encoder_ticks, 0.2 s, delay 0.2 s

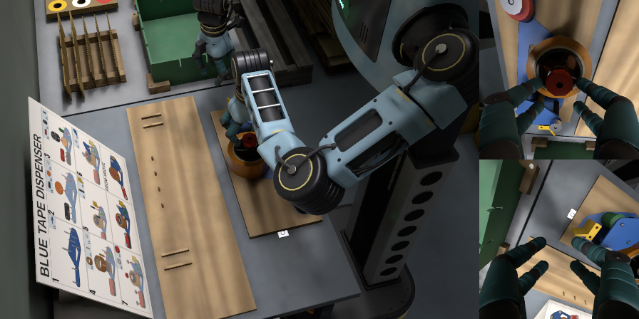R joints 27 66 -55 129 -123 85 116, 334 -241 131, 0 0 -100, -50 87 0, 32, tips 19 -24 131, 19 24 131, -19 23 131, -19 -23 131. L joints 53 12 -91 103 -128 85 98, 306 -60 103, 1 -9 -100, 99 11 0, 42, tips 19 29 131, 19 -29 131, -19 -29 131, -19 29 131. Torso joints 868. Base. Camera 525 728 1063, -15 -59 -79, -97 26 -1
2354,2799,1425,3510,650,3014,3372,32,19,-24,131,19,24,131,-19,23,131,-19,-23,131,2652,2184,1010,3223,592,3013,3167,42,19,29,131,19,-29,131,-19,-29,131,-19,29,131,868,0,0,2048

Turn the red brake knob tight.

2354,2799,1425,3510,650,3014,3372,31,19,-24,131,19,23,131,-19,23,130,-19,-23,131,2563,2180,1086,3225,479,3093,3652,42,19,29,131,19,-29,131,-19,-29,131,-19,29,131,868,0,0,2048
